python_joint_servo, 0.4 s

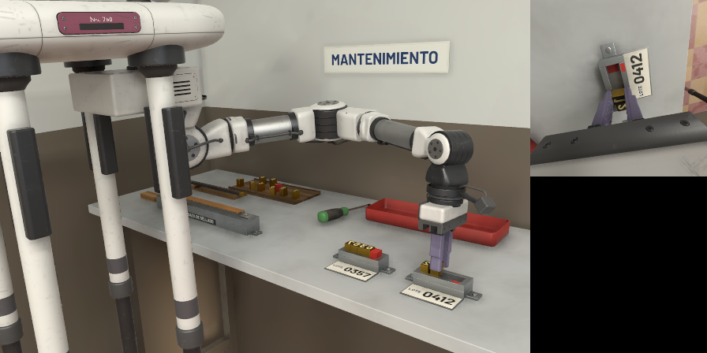R joints 22 94 93 85 81 85 -21, 464 -524 50, -9 0 -100, -99 -7 9, 21. Torso joints 635. Base. Camera -375 -975 476, 64 72 -25, 74 -67 -5
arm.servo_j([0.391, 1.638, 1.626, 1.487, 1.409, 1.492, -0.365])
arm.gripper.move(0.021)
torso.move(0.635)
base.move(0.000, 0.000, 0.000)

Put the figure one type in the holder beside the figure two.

arm.servo_j([0.411, 1.665, 1.664, 1.529, 1.468, 1.488, -0.428])
arm.gripper.move(0.000)
